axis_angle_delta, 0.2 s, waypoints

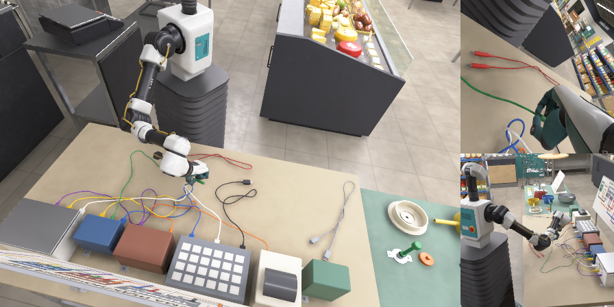R 429 -383 59, 14 -2 -99, -12 99 -3, 0, tips 17 36 106, 19 54 108, 6 44 67, -10 42 60, -21 40 54. Base. Camera 874 -769 910, -39 53 -75, 75 66 7

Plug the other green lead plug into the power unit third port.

position: -0.3 -4.2 2.0; rotation: -0.19 -0.08 -0.98 17.3; thumb: 0.0 0.2 -0.1; index: 0.0 -0.2 -0.1; middle: 0.0 0.0 0.0; ring: 0.0 0.0 0.0; little: 0.0 0.0 0.0
base: 0.0 0.0 0.0
